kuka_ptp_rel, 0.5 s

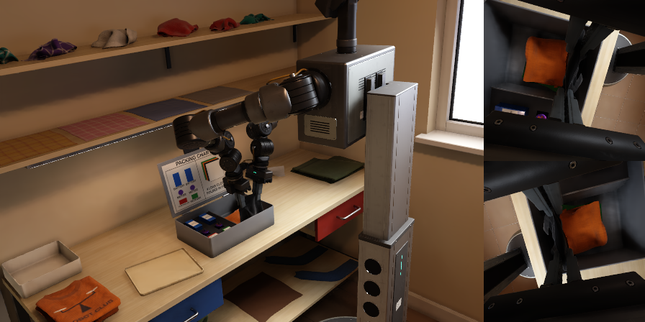R joints 65 -1 -103 84 -61 -24 86, 416 67 913, 4 22 -97, 99 -12 1, 8. L joints 71 28 -111 101 -53 -17 61, 427 150 912, -1 -19 -98, -99 12 -1, 3. Torso joints 933. Base. Camera -682 1386 1746, 62 -70 -36, -77 -64 -7

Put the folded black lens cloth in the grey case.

R: PTP_REL {A1 -3.52, A2 -2.59, A3 -4.37, A4 -19.11, A5 11.74, A6 3.02, A7 -16.44}
R: GRIP(5.5)
L: PTP_REL {A1 -5.52, A2 -5.04, A3 -0.25, A4 -19.19, A5 9.71, A6 2.33, A7 -13.97}
L: GRIP(5.8)
